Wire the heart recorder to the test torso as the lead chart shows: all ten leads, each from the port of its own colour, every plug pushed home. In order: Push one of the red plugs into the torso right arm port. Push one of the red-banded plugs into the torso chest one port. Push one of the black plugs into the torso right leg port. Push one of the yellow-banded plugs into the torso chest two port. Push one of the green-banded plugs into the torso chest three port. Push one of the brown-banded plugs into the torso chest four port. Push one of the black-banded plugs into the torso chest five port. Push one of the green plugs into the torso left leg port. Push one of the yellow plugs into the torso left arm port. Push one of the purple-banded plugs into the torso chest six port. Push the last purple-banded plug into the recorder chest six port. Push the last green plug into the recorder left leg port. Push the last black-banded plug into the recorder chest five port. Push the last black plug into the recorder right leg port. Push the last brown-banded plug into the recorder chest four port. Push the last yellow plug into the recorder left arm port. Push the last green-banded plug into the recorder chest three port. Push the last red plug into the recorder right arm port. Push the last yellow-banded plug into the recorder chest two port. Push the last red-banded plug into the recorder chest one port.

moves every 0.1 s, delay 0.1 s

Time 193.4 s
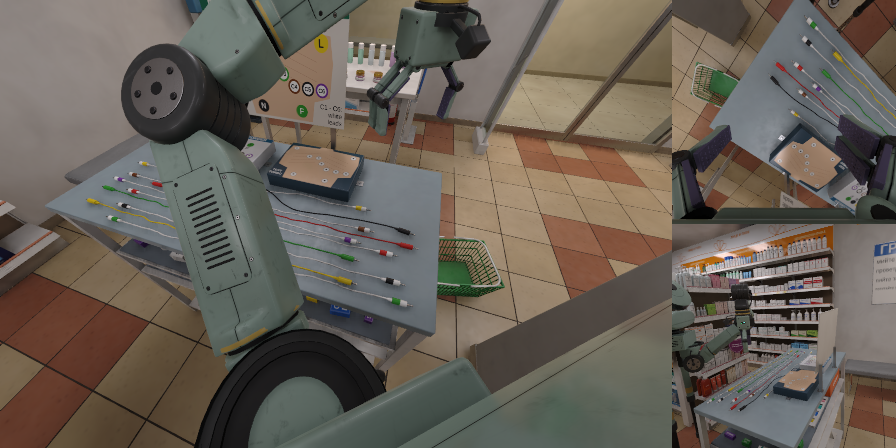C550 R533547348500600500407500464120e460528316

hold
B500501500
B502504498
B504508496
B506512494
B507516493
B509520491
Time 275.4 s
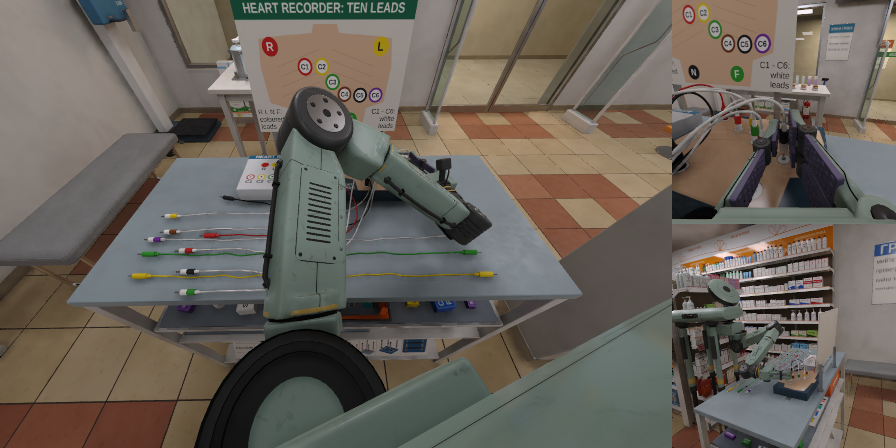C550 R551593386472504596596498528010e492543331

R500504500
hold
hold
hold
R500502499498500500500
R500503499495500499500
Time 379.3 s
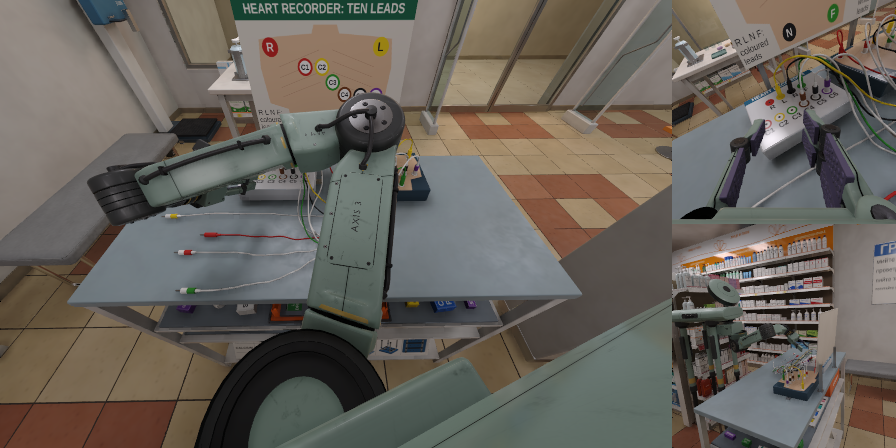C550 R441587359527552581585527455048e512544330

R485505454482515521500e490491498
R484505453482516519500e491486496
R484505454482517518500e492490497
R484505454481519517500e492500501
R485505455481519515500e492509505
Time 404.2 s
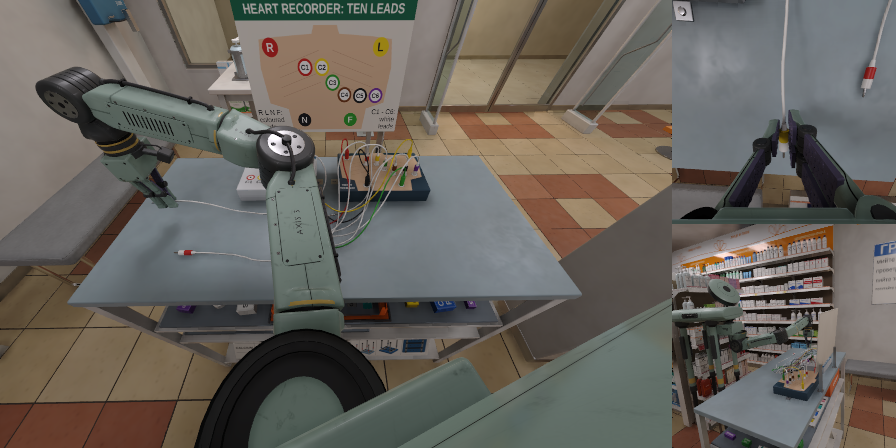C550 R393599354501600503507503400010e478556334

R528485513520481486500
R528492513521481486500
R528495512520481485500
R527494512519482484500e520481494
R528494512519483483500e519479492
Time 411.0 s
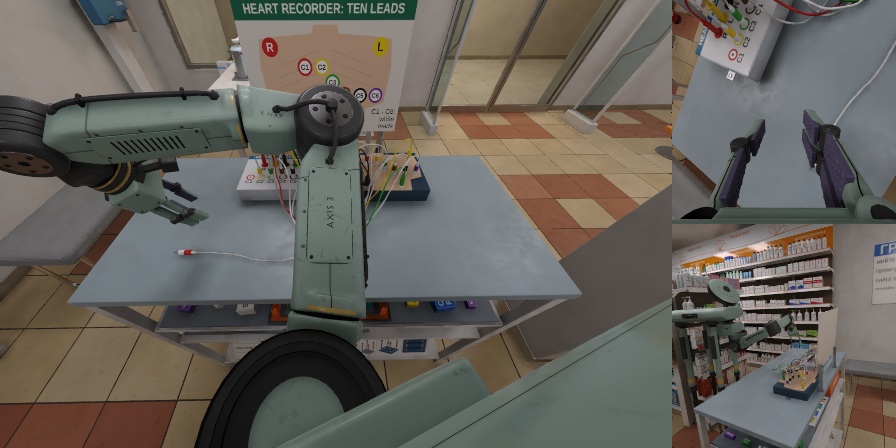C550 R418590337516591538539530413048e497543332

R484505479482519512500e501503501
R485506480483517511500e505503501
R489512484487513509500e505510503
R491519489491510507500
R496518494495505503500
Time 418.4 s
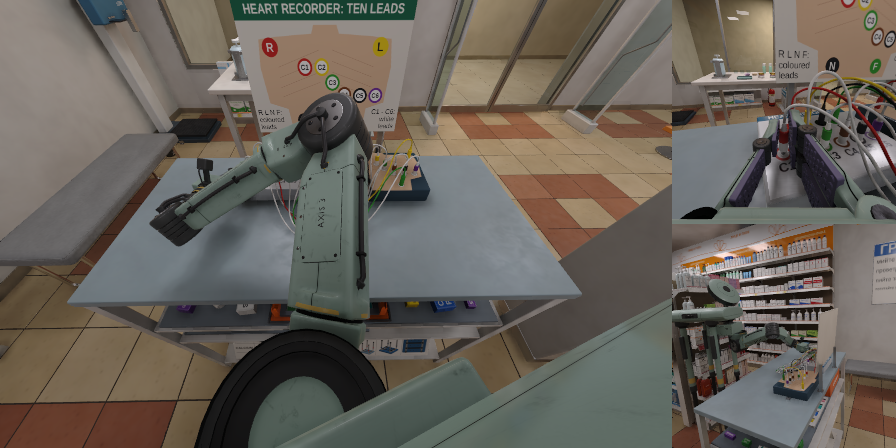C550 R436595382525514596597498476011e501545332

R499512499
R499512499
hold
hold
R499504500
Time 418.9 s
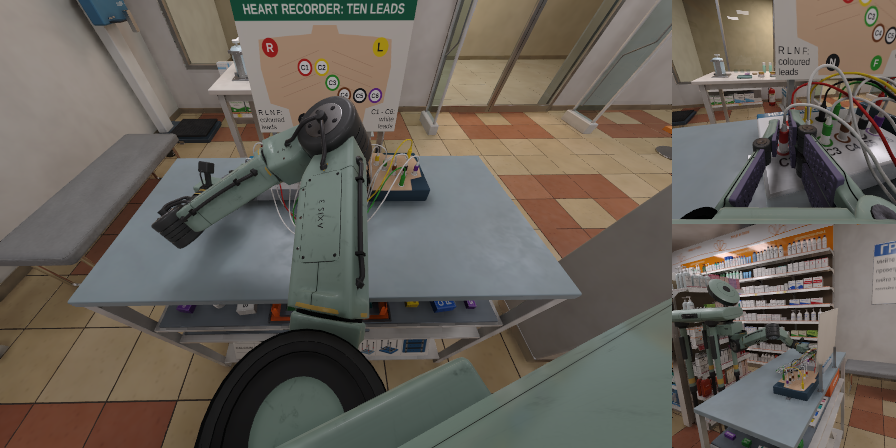C550 R436596382524513596597498476010e500546333

R500501500497499500510
R500500500497499501508
R500500500498500501500
R500500500
R500500498
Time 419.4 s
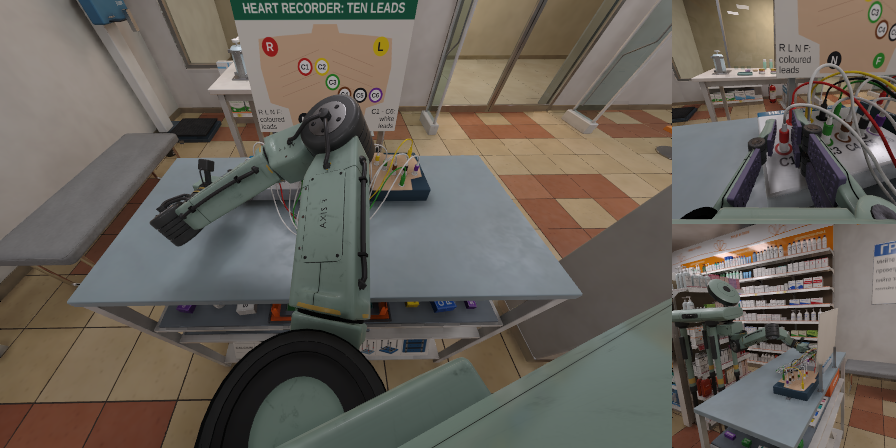C550 R436596381524516596597498476019e502546332

R498498491
R495493482
R492479473
R488465467498501503540e491478492
R483460470493504511540e491476490
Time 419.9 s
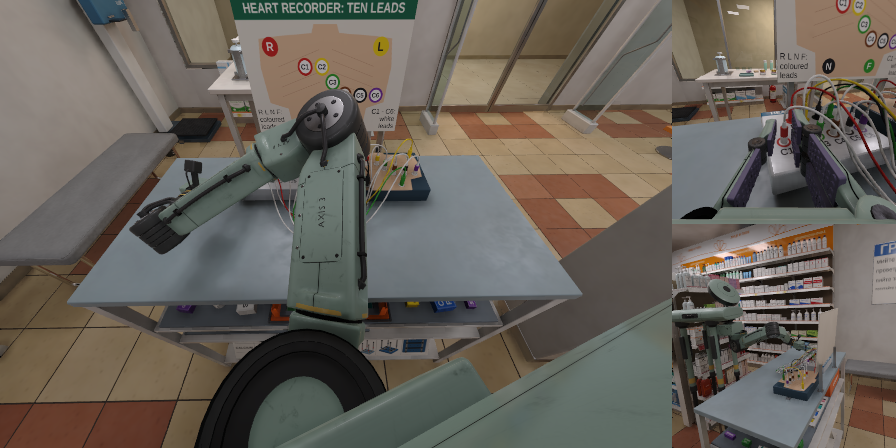C550 R434592374524516596597498476019e500544331

R478461476488506518540e492483492
R476467482486507520540e493492496
R478473487487507520538e493498499
R481479490489505517500e494500500
R485484493491504514500e495500500
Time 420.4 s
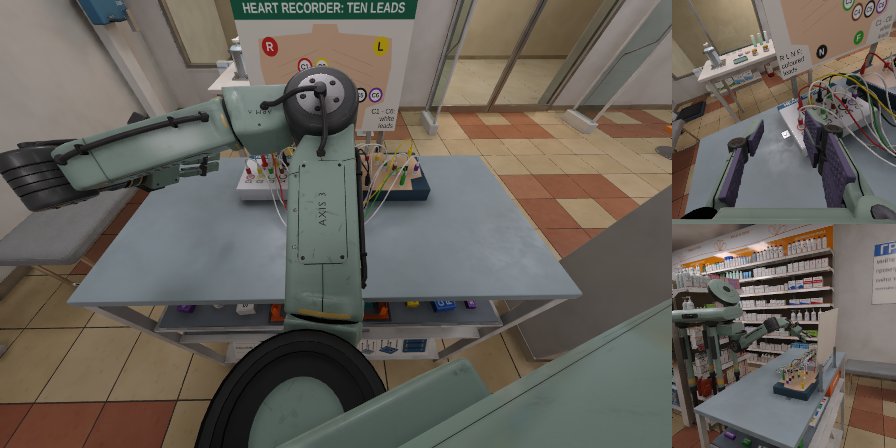C550 R422572361523545586590523463056e496536328

R490489495494503510500e496500500
R494493497497502505500
R497497499499500502500
R499499500
R500500500500500500500
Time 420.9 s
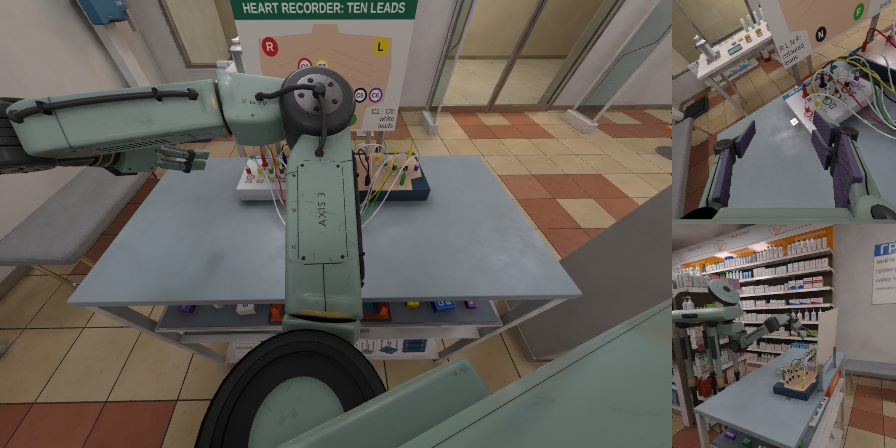C550 R418567359520555581585531458072e494536328

R500500500
hold
hold
hold
hold
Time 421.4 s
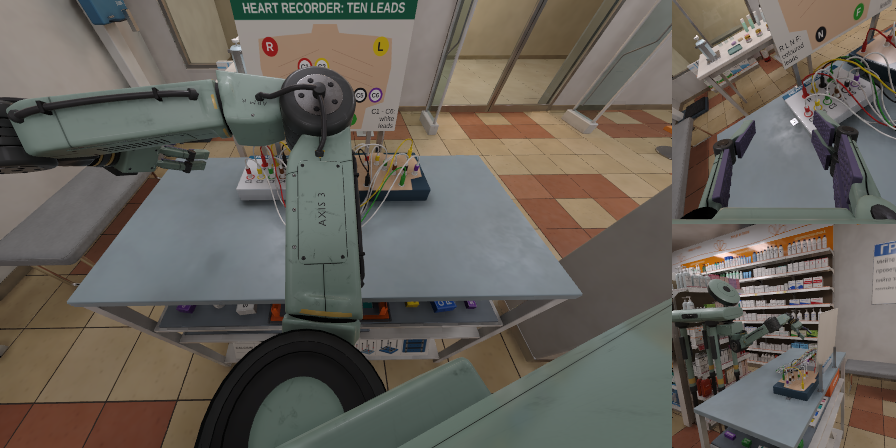C550 R418567359520555581585531458072e494536328

hold
hold
hold
hold
hold
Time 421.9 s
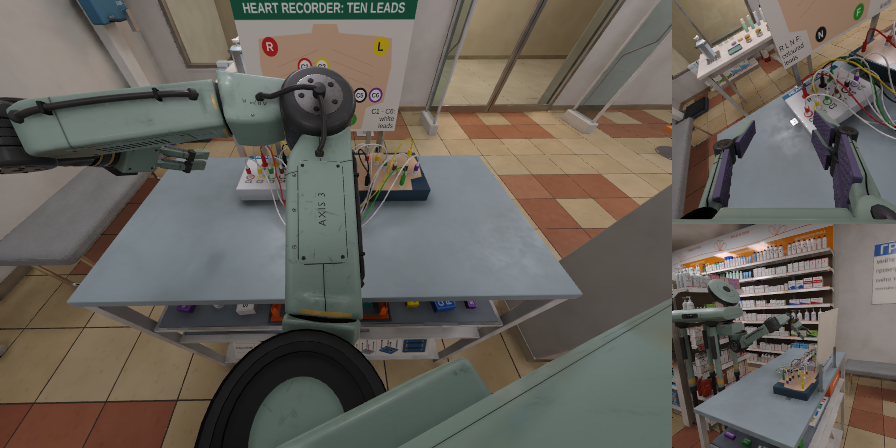C550 R418567359520555581585531458072e494536328

done
